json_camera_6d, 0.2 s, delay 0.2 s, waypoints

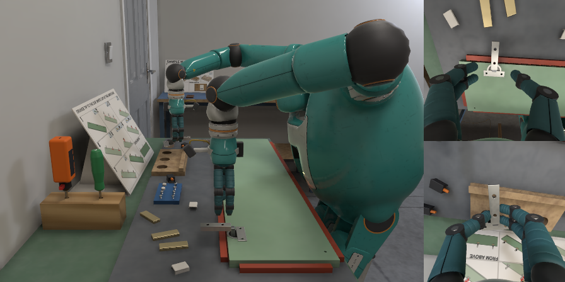R -131 -15 1370, -1 96 27, 21 27 -94, 10, tips 0 -13 145, 12 14 146, -12 14 146. L 24 131 800, 0 97 25, -2 -25 97, 57, tips 0 38 146, 12 -36 147, -12 -37 146. Base. Camera 461, 1 -96 -27
{"right": {"position": [-0.131, -0.015, 1.370], "rotation": [0.978, -0.048, 0.201, 0.206, 0.267, -0.941], "gripper": 0.010, "thumb": [0.000, -0.013, 0.145], "index": [0.012, 0.014, 0.146], "middle": [-0.012, 0.014, 0.146]}, "left": {"position": [0.024, 0.131, 0.800], "rotation": [-1.000, 0.006, -0.016, -0.017, -0.246, 0.969], "gripper": 0.057, "thumb": [0.000, 0.038, 0.146], "index": [0.012, -0.036, 0.147], "middle": [-0.012, -0.037, 0.146]}, "base": [0.000, 0.000, 0.000]}

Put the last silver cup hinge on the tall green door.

{"right": {"position": [-0.082, -0.013, 1.308], "rotation": [0.585, -0.217, 0.781, 0.811, 0.161, -0.563], "gripper": 0.000, "thumb": [0.000, 0.005, 0.135], "index": [0.012, -0.001, 0.140], "middle": [-0.012, 0.000, 0.140]}, "left": {"position": [0.024, 0.132, 0.800], "rotation": [-1.000, 0.008, -0.015, -0.016, -0.247, 0.969], "gripper": 0.058, "thumb": [0.000, 0.038, 0.146], "index": [0.012, -0.037, 0.147], "middle": [-0.012, -0.037, 0.146]}, "base": [-0.001, 0.000, 0.000]}
